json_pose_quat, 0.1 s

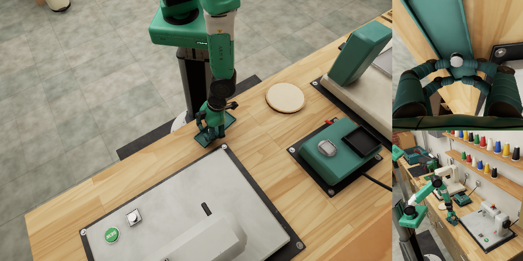R 439 177 16, 16 -18 -97, 77 64 1, 19, tips 18 -19 130, 18 17 130, -18 15 129, -18 -15 129. Camera 823 284 747, -46 -18 -87, -23 97 -8
{"arm": {"position": [0.439, 0.177, 0.016], "rotation": [0.112, 0.422, 0.899, -0.049], "gripper": 0.019, "thumb": [0.018, -0.019, 0.130], "index": [0.018, 0.017, 0.130], "middle": [-0.018, 0.015, 0.129], "ring": [-0.018, -0.015, 0.129]}}

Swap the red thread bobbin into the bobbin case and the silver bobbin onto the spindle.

{"arm": {"gripper": 0.004, "thumb": [0.018, -0.015, 0.129], "index": [0.018, 0.011, 0.128], "middle": [-0.018, 0.010, 0.128], "ring": [-0.018, -0.010, 0.128]}}
